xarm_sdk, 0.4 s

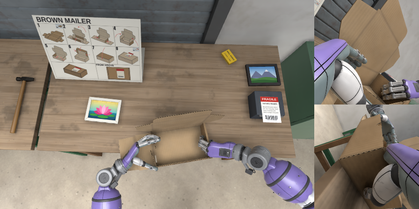R 556 -73 869, 55 27 -79, -18 96 21, 3, tips 8 41 121, 19 57 124, 4 59 123, -12 62 121. L 509 141 920, -2 -99 -13, -94 6 -34, 96, tips 17 17 121, 21 -102 125, 5 -103 126, -7 -101 121. Base. Camera 444 139 1784, 30 0 -95, -1 -100 0
right.set_servo_cartesian([556.0, -73.2, 869.5, 165.3, 35.0, -177.9])
right.set_gripper_position(25)
right.move_thumb(7.8, 40.5, 120.6)
right.move_index(18.8, 57.2, 123.9)
right.move_middle(3.9, 59.4, 123.4)
right.move_ring(-11.9, 61.8, 120.9)
left.set_servo_cartesian([508.9, 140.7, 920.3, -110.2, -68.7, -162.0])
left.set_gripper_position(850)
left.move_thumb(16.7, 17.2, 120.9)
left.move_index(21.0, -101.7, 125.5)
left.move_middle(5.3, -103.4, 125.8)
left.move_ring(-6.5, -100.7, 120.6)
base.move(0.0, 0.0, 0.0)

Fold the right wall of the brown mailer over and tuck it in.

right.set_servo_cartesian([555.5, -69.4, 849.3, 166.9, 34.9, -176.8])
right.set_gripper_position(1)
right.move_thumb(18.9, 66.4, 107.8)
right.move_index(19.6, 41.1, 117.0)
right.move_middle(4.3, 52.4, 120.6)
right.move_ring(-12.4, 58.8, 119.9)
left.set_servo_cartesian([510.9, 141.6, 927.4, -111.5, -70.8, -160.6])
left.move_thumb(15.0, 14.3, 121.6)
left.move_index(20.9, -101.8, 125.5)
left.move_middle(3.7, -103.4, 125.8)
left.move_ring(-12.4, -97.4, 121.4)
base.move(0.1, 0.1, 0.0)
